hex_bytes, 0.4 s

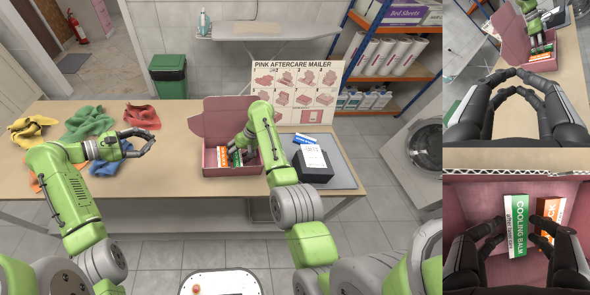R 72 656 467, -24 97 -1, -97 -24 -5, 43, tips 18 -30 146, 18 30 146, -18 30 146, -18 -30 147. L -242 483 412, 78 35 53, 29 54 -79, 0, tips 18 6 146, 18 -7 146, -18 -6 145, -18 7 146. Base. Head -3 52. Camera 1503, 0 78 62, 100 0 0

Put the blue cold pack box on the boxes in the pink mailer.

7FE84B6B88008008007D380076680680088C7FF80088C7FF8007727FF800800800800800800FFF800800800800800800800800800800800800800800800800800
